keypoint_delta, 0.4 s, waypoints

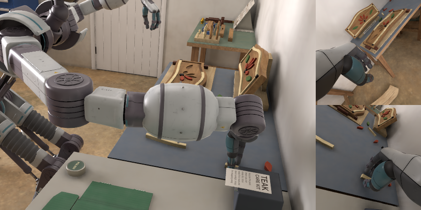R 266 583 822, 0 100 0, 39 0 92, 21, tips 22 38 153, 34 80 154, 9 79 154. L -21 434 1972, 0 100 0, -79 0 61, 19, tips 21 -38 154, 34 -77 155, 9 -77 155. Camera 609, 3 44 90, 100 -6 0

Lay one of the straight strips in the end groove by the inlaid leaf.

R500507500502500504498500496t500504499i500498500m500498499 L500500500496500503503500497t500500500i500500500
